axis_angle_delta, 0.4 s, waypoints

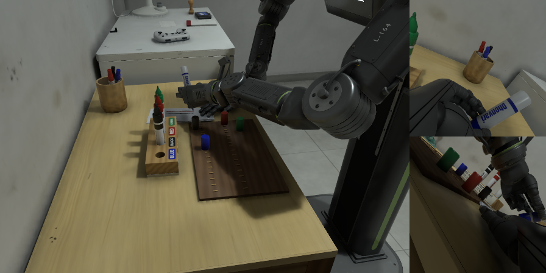R 370 -151 706, 35 21 -91, 79 45 41, 25, tips 46 87 63, 23 120 81, 4 129 86, -15 122 82, -34 103 72. L 473 -165 822, 5 -94 -34, -99 -9 11, 15, tips 12 -26 104, 19 -54 105, 6 -54 105, -8 -35 47, -18 -35 43. Base. Camera 555 682 1195, -13 -83 -54, -99 16 -1

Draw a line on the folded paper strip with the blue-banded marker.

right position: 0.0 0.0 -0.1; rotation: -0.42 0.91 0.01 0.2; gripper: 2.4; thumb: 0.0 0.0 0.0; index: -0.1 0.0 0.0; middle: 0.0 -0.2 0.1; ring: 0.0 -0.1 0.1; little: 0.0 0.0 0.0
left position: 1.4 0.8 -0.3; rotation: -0.15 0.10 0.98 27.4; gripper: 0.1; thumb: 0.2 -1.8 -0.7; index: 0.0 0.8 -0.2; middle: -0.1 0.9 -0.4; ring: 0.0 0.1 0.1; little: 0.0 0.0 0.0
base: 0.0 0.0 0.0
